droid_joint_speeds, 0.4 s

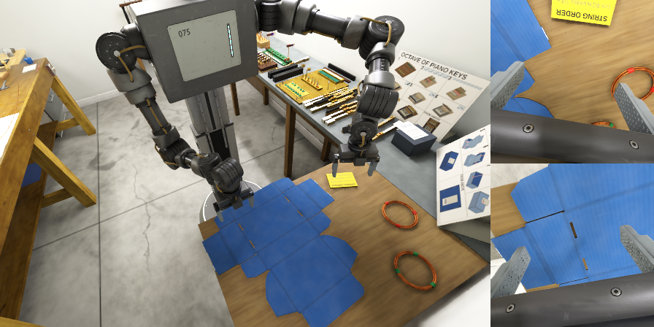R joints 11 -4 -23 101 2 -112 21, 444 -107 916, 0 0 -100, 0 100 0, 110. L joints 80 38 -102 88 -69 -11 107, 547 313 974, 7 2 -100, 52 85 5, 110. Torso joints 916. Base. Camera 887 -210 1632, -64 24 -73, 44 89 -10

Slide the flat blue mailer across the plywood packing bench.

[0.00, 0.00, 0.00, 0.00, 0.00, 0.00, 0.00, 0.00, -0.07, -0.05, 0.06, 0.09, 0.06, -0.25, -1.25, 0.00, -0.001, 0.000, 0.000, 0.000]
